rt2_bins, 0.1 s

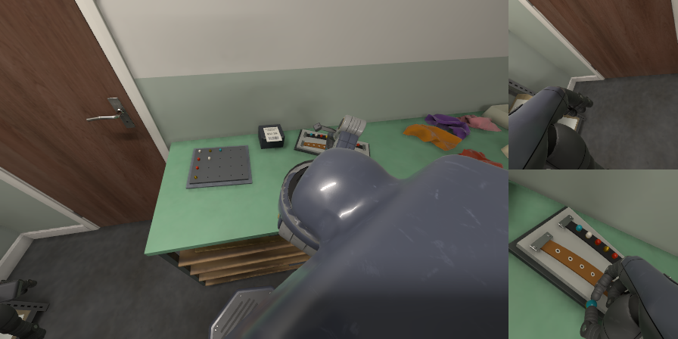R 208 -736 61, 0 1 -100, 40 -92 -1, 2, tips 18 34 106, 19 58 108, 7 45 63, -10 43 56, -22 42 51. L 442 219 150, 0 0 -100, -100 0 0, 96, tips 15 12 123, 21 -106 124, 4 -106 125, -13 -107 122, -28 -104 102. Base. Head -50 48. Camera 83 -61 598, 43 -51 -75, -76 -65 0

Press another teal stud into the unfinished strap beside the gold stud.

0 117 112 128 127 129 122 255 128 128 128 128 128 128 128 128 128 128 128 128 128 128 128 128 128 128 128 128 128 0 128 128 128 128 128 128 128 128 128 128 128 128 128 128 128 128 128 128 128 128
